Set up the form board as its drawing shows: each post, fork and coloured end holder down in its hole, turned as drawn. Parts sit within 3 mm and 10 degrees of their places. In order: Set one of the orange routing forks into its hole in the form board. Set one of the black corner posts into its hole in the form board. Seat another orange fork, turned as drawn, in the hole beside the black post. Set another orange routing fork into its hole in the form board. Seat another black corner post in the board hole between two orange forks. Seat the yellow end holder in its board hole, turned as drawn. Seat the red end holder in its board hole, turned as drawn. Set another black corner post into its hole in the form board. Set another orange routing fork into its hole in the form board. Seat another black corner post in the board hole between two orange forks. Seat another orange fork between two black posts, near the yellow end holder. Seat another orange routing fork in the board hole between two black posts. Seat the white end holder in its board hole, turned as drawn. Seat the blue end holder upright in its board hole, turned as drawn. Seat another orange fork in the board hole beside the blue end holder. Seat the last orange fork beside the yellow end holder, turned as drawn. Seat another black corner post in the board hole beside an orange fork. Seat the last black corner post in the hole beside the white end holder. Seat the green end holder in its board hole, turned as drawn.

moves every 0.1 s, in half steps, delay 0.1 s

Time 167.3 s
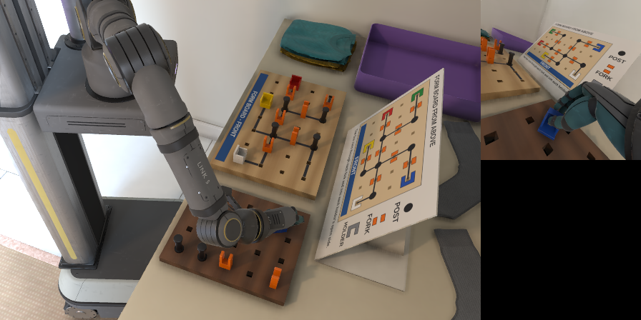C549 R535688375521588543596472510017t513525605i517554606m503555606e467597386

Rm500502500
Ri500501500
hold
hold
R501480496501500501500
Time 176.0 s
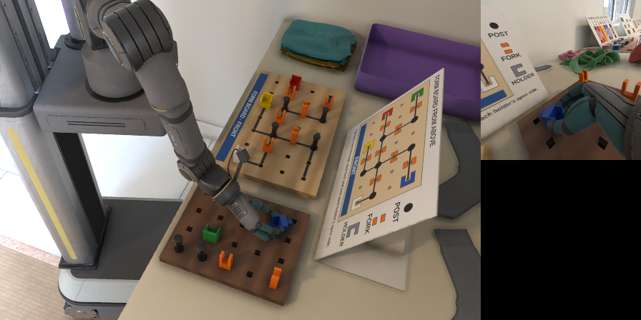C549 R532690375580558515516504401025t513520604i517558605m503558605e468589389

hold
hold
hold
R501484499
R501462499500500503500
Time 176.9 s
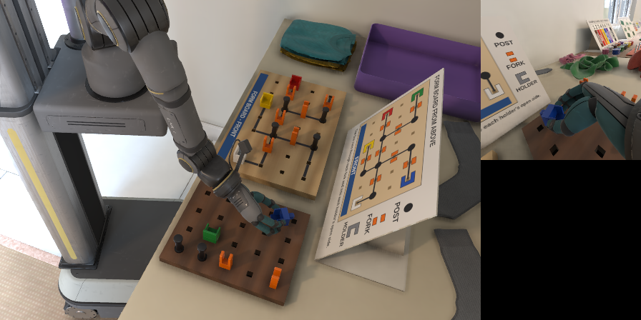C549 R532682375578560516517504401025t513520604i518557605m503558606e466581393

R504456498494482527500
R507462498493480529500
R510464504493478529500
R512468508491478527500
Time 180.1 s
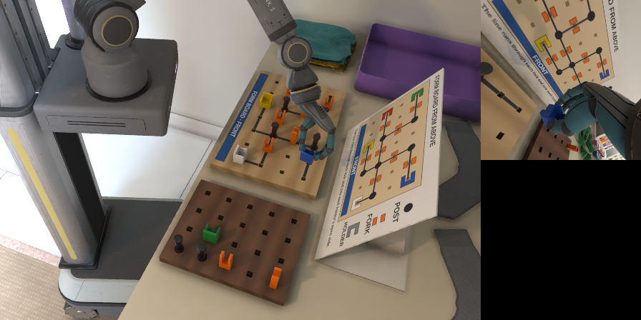C549 R551668409478592468586503449025t513520604i518557605m503558606e487575468

R506542514475480512500
R505546507476482511500
R501554501
R500558500492494503500
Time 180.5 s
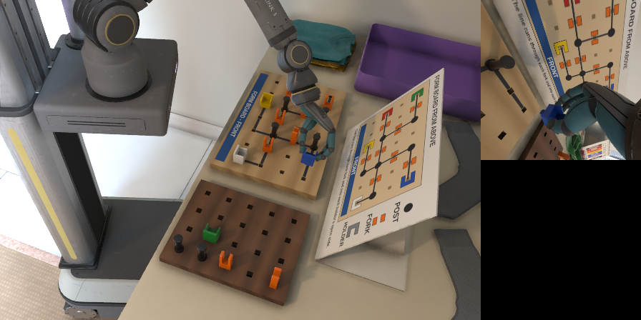C549 R552674412476584452591503459025t513520604i518557605m503558606e488584477

R499552499497498500500
R500540497
R501524499
hold
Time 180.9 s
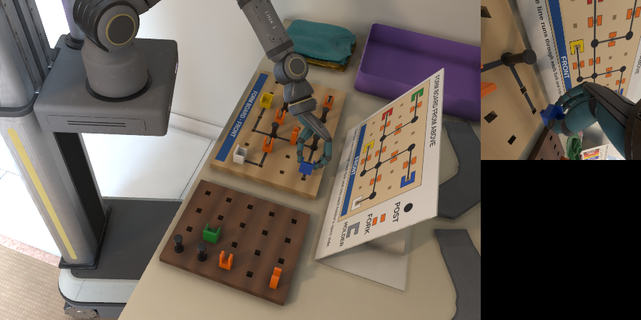C549 R552682412476582448592503462025t513520604i518557605m503558606e490592480

hold
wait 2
R500504497
R500510497499498499500
R500514497497496500500
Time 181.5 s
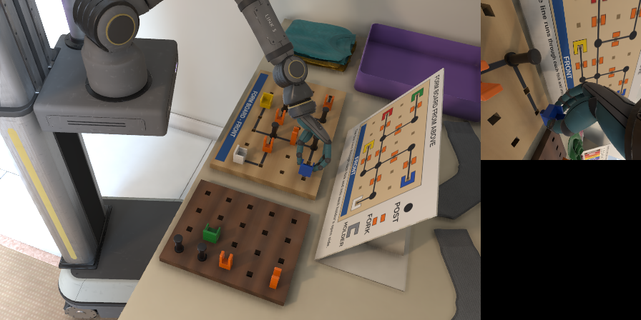C549 R552683412476582448592503462025t513520604i518557605m503558606e491593480

R500516497
R500516497497498500500
R500518497
R501516499
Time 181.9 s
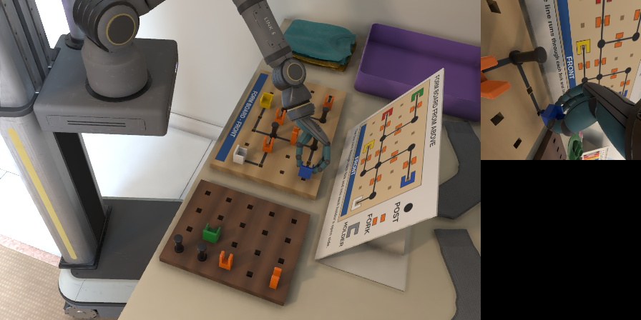C549 R552685411477581446593502463025t513520604i518557605m503558606e491596481

R501516499
R501514499
R500516497
R500516497
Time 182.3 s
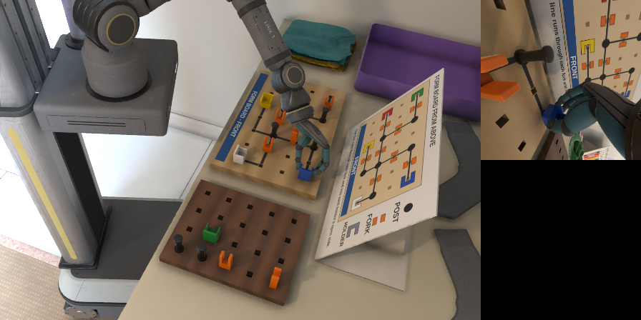C549 R552687412477581446593502463025t513520604i518557605m503558606e491598482

R500516497
hold
hold
hold
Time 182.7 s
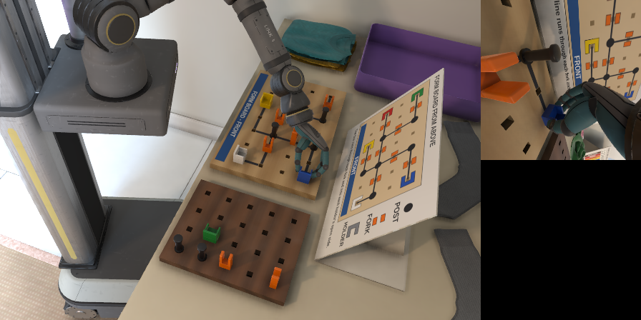C549 R552689411477581446593502463025t513520604i518557605m503558606e492600482

hold
R501506499
R501508499
R501512499
R500512497
R500512497
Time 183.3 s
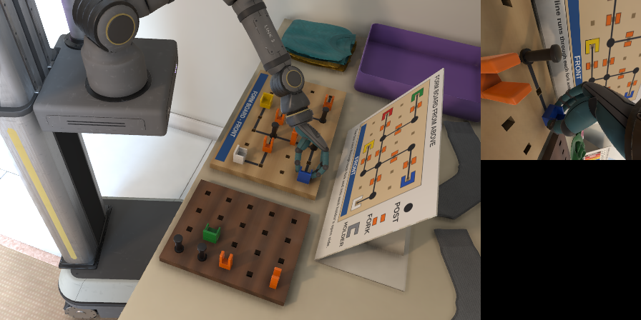C549 R552690412477581446593501463025t512520604i518557605m503558605e492600482

hold
hold
R501502499
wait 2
R501504499500500500500
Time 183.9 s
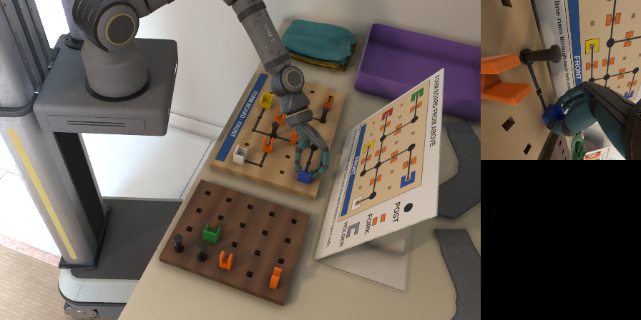C549 R552689412477581446593501463025t512520604i518557605m503558605e492600482

hold
R501502499
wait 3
R500504497t501510498i499494499m500496499
R500510497t500502500i500499500m500499500
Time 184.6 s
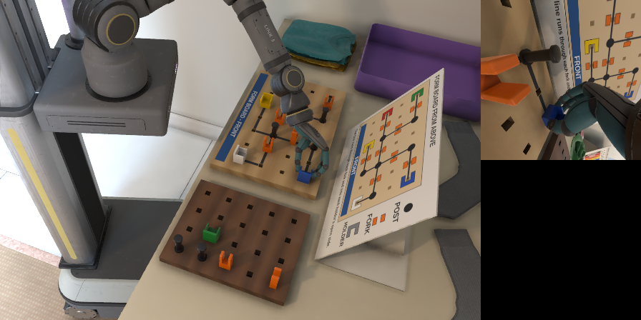C549 R552689412477581446593501463025t512520604i518557605m503558606e492600482

R500512497t500499500i500501500m500501500
Rt500499500i500501500m500502500
R500510497501498501500t500498500i500502500m500502500
Rt501498500i500503500m500503500
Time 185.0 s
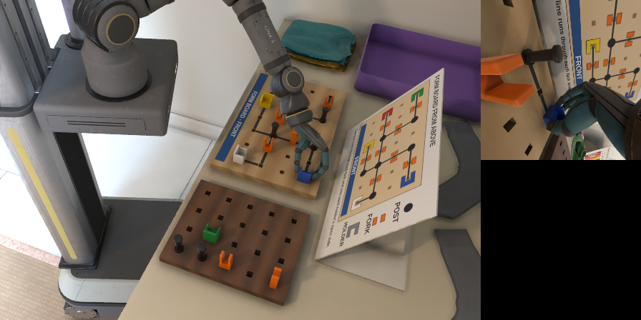C549 R552690412477581446593501463028t512518604i518559605m503559606e492601482

Rt501494500i500507500m500507500
R500502497500500500500t501495500m500506500
Rt500497500i500504500
hold
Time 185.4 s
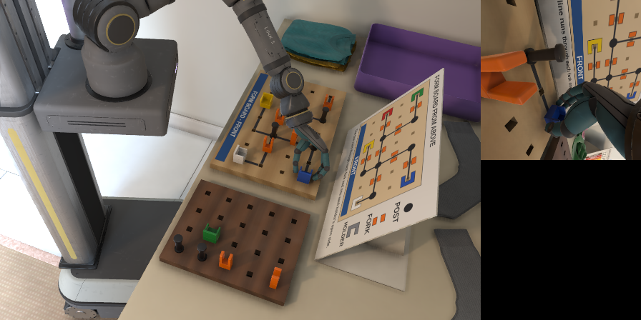C549 R552691412477581446593502464038t513514605i518564605m503565606e492601482

hold
hold
R500474497501500499500
R497444494504500498500t500503500i500497500m501496499
R482416475513500495500t500506499m501497499
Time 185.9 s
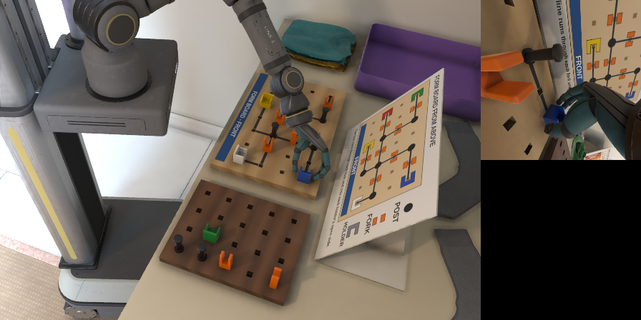C549 R552689411478581446593501464040t513513604i518565605m503566606e492601482

R463412449520500494500t500503500
R439434416525500491500t500506499i500497499m500498499
R424462394528500490500t500499500i500499500m500499500
R413488382528500490500i500501500
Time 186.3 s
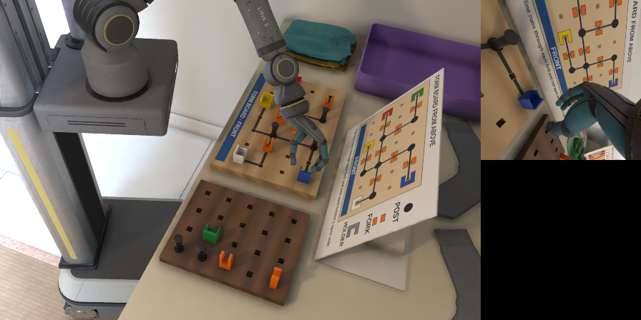C549 R546676403481587455593501464032t513518604i518562605m504563605e489583474

R409498378528500490500
R407502376529498489500i500501500
R407500376528498488500e459448342
R409498375528500488500e446462349
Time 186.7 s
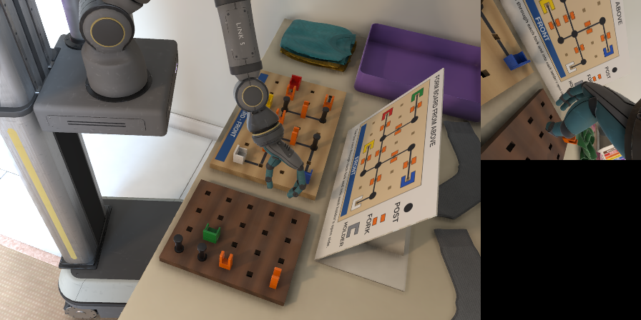C549 R531675385487594469594502465034t513516604i518563605m504562605e488570449

R409500375528500488500e442478365
R409502375529500489500e444494378
R409508378529498489500
R420512396529498492500
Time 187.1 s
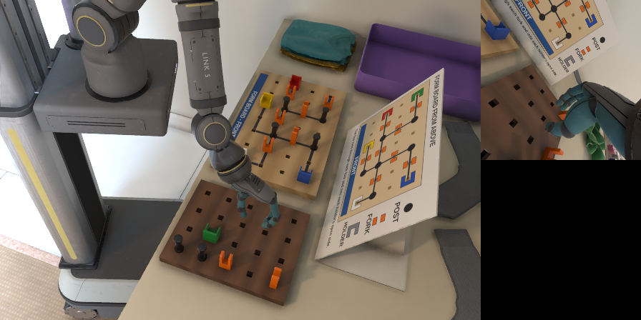C549 R517675366494599484594500465034t513516604i518563605m504562605e480566424

R434516415527498492500
R455518442521500495500
R470520462513500495500
hold
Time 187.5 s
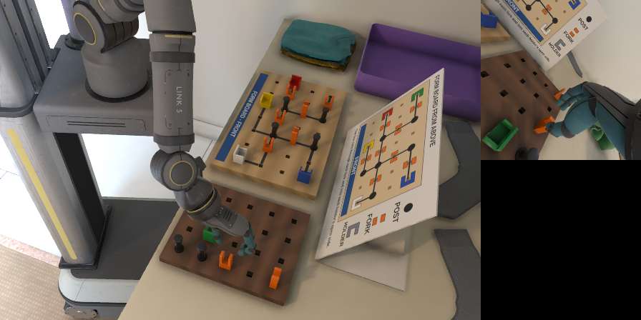C549 R506677353499600499594500466034t513516604i518563605m504562605e476571409

R495510490
hold
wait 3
R501514496
R501524496
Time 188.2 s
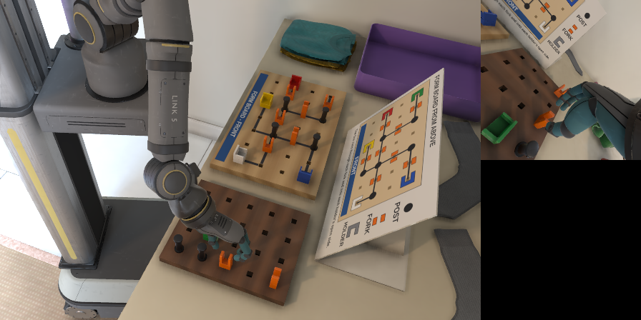C549 R505678352500600500594500466034t513516604i518563605m504562605e476573407

R501534496
R501534499t500502500i500497500m500498500
R501530499t500504500i500495500m500496500
R501522499m500496500
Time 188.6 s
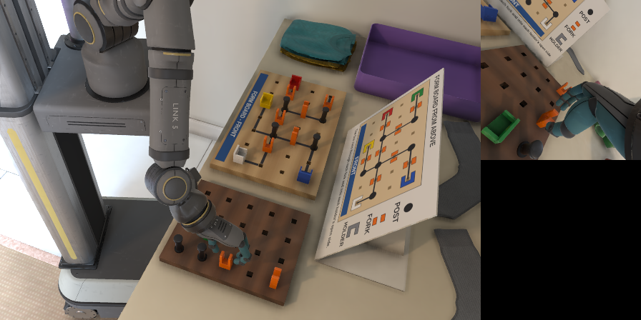C549 R505682352500600500594500466034t513516604i518562605m504562605e477576405

R501514496t500504500i500495500m500496500
Rt500503500i500495500m500496500
Rt500503500i500495500m500496500
Rt500503500i500495500m500496500
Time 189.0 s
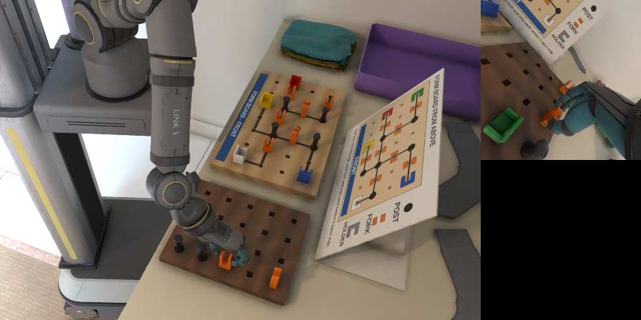C549 R505685352500600500594500466024t513520604i518556605m504557605e477577404

Rt500499500i500499500m500496500
R501500499t500500501i500498499m499500500
R500482497t500505499i500496499
R501458499t501510498i500494498m500499499
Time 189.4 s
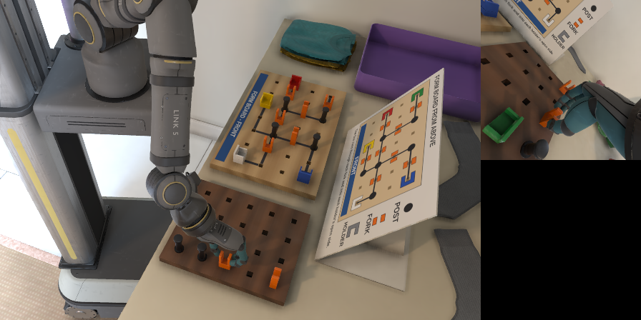C549 R505685352500600500594500466022t513519605i518554606m504554605e477577404

R506426503t501511497m500498499
R515408514t501510498i499493498m501496499
R534416543
R554440572
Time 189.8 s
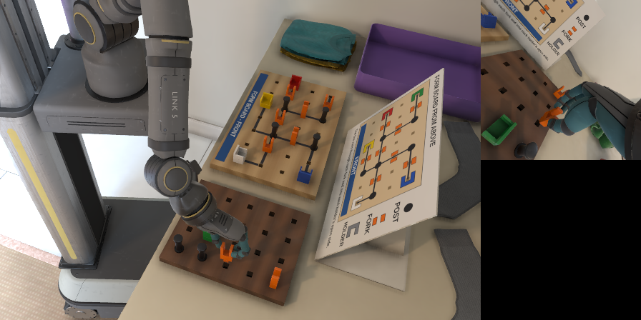C549 R506675353500600500594500466020t513522604i518554605m503555605e475571409

R570470595501500501500m500497499
R579488606
R581498610
R581502610
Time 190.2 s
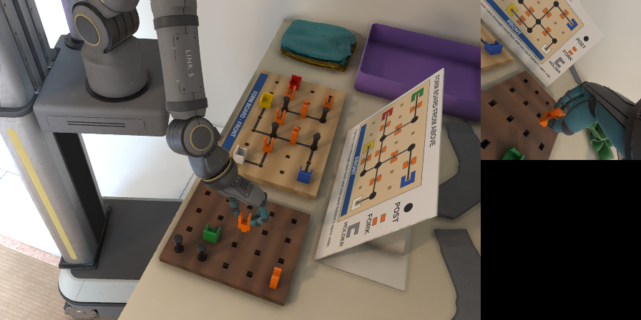C549 R516667366500600500594500466020t513521604i517553605m504554605e473563420

R581502610
R581504610
R581502610
R581502610501500499500
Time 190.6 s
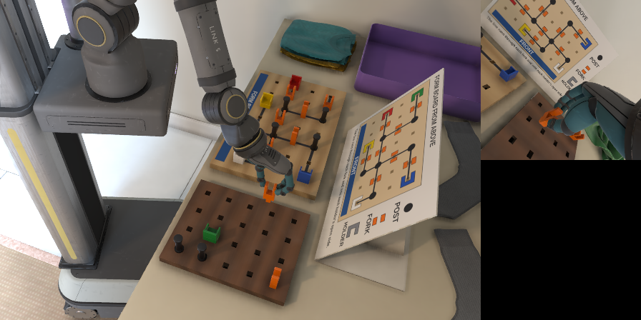C549 R529666385499600500594500466020t513521604i517553605m503554605e473560428

R582500609
R582500609
R581502607
R579508606
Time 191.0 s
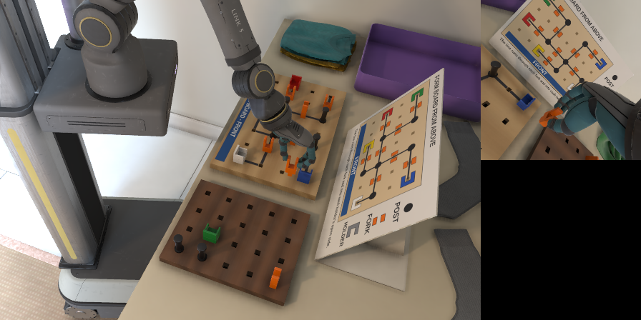C549 R542667403500600500594500466020t513521604i517553605m503554605e475560435

R570526595
R560546577
R539558549
R521558522
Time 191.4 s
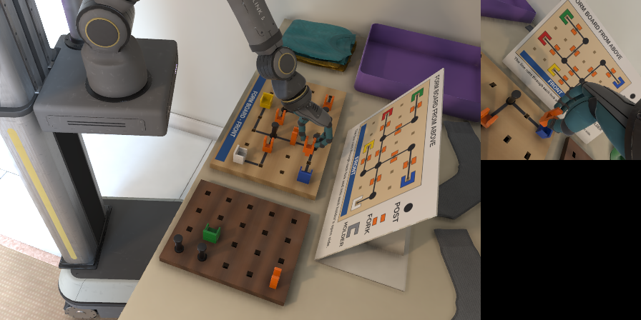C549 R554670420500600500594500466020t513521604i517553605m503554605e482564444

R507546504
R503534497
R503520497
hold
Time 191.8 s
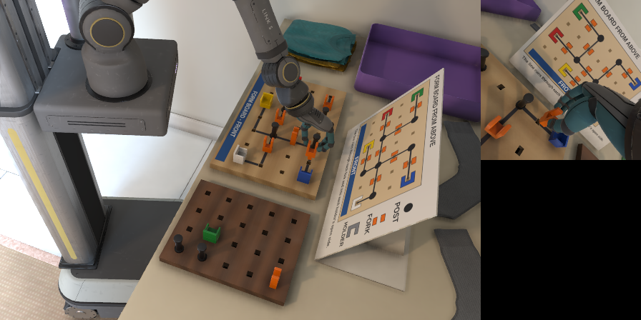C549 R556678423500600500594500466020t513521604i517553605m503554605e488570451

hold
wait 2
R501506496499504501500
R503510497500508503500
R503514497t502510497
